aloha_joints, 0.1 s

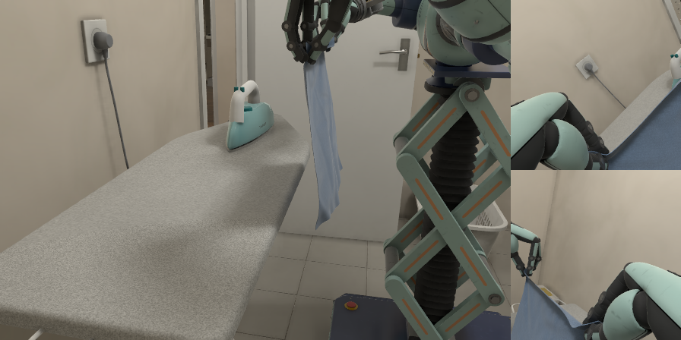R joints 99 -15 -88 99 28 -56 107, 354 379 1149, 8 65 -75, 71 50 50, 0, tips 15 40 125, 22 50 126, 5 48 126, -12 47 122. L joints -44 71 85 86 107 -87 -36, 353 647 1153, 24 -9 -97, -91 32 -26, 0, tips 16 -40 125, 22 -51 126, 3 -46 125, -12 -47 122. Torso joints 404. Camera 265 1332 1214, 22 -91 -34, -97 -24 0
[-0.764, 1.245, 1.489, 1.506, 1.859, -1.515, -0.629, 0.00, 0.016, -0.040, 0.125, 0.022, -0.051, 0.126, 0.003, -0.046, 0.125, -0.012, -0.047, 0.122, 1.733, -0.266, -1.539, 1.727, 0.486, -0.979, 1.861, 0.00, 0.015, 0.040, 0.125, 0.022, 0.050, 0.126, 0.005, 0.048, 0.126, -0.012, 0.047, 0.122, 0.404]

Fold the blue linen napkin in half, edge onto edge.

[-0.765, 1.242, 1.473, 1.510, 1.862, -1.497, -0.634, 0.01, 0.016, -0.054, 0.119, 0.021, -0.041, 0.122, 0.004, -0.043, 0.123, -0.012, -0.047, 0.122, 1.723, -0.260, -1.545, 1.724, 0.476, -0.969, 1.857, 0.01, 0.016, 0.055, 0.120, 0.020, 0.042, 0.122, 0.005, 0.043, 0.124, -0.012, 0.047, 0.122, 0.404]
